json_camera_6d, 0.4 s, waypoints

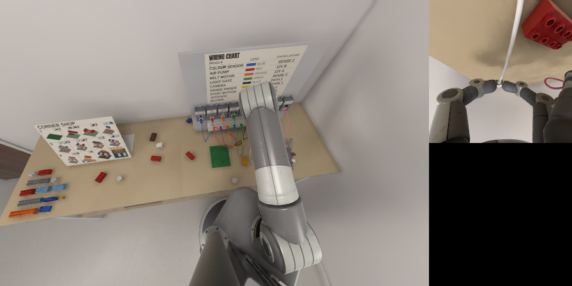R 494 111 927, 69 25 68, -1 -94 35, 9, tips 0 -19 159, 30 125 156, 0 13 161, -30 126 155. Base. Head 33 62. Camera 923, 0 -47 -88
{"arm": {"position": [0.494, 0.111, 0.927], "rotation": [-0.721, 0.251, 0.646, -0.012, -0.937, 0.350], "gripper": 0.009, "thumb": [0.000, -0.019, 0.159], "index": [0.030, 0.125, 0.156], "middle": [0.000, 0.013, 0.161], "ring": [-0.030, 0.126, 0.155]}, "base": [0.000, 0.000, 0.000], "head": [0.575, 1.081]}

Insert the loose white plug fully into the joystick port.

{"arm": {"position": [0.495, 0.138, 0.878], "rotation": [-0.721, 0.251, 0.646, -0.012, -0.937, 0.350], "gripper": 0.000, "thumb": [0.000, -0.010, 0.153], "index": [0.030, 0.126, 0.156], "middle": [0.000, -0.002, 0.153], "ring": [-0.030, 0.125, 0.156]}, "base": [0.000, 0.000, 0.000], "head": [0.575, 1.081]}
